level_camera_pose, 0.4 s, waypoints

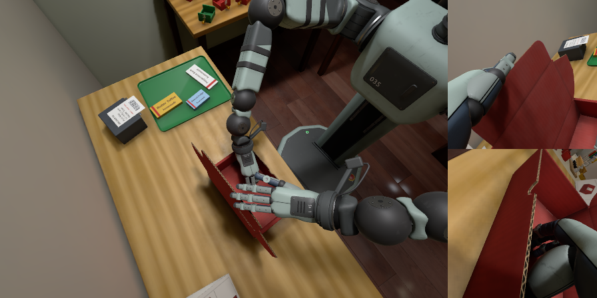R 69 745 229, 0 100 -1, 31 -1 -95, 69, tips 14 -2 104, 18 77 106, 3 82 105, -11 79 102. L 91 487 108, -23 90 37, 97 23 3, 24, tips 47 -87 62, 22 -118 85, 4 -129 86, -15 -122 82. Base. Camera 759, -2 92 39, 100 3 0
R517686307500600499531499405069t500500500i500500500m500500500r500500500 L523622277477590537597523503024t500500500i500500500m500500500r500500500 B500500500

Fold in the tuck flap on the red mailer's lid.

R517689308501600500531500405053t499508501i500498501m501495500r500499500 L532627284469590530595532501023t501500500i501497496
